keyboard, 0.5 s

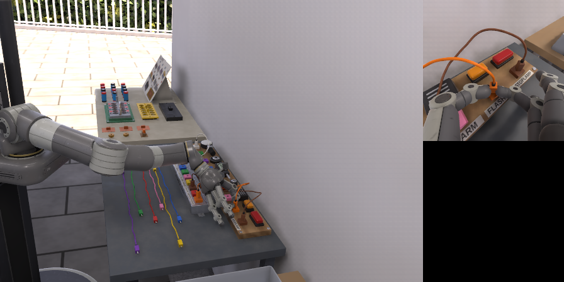R 137 814 1281, 71 61 -34, -43 0 -90, 7, tips 0 -17 157, 30 95 175, 0 14 159, -30 96 175. Base. Camera 863, 2 39 92, 100 -6 0

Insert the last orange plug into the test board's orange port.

> r7 w1 x7
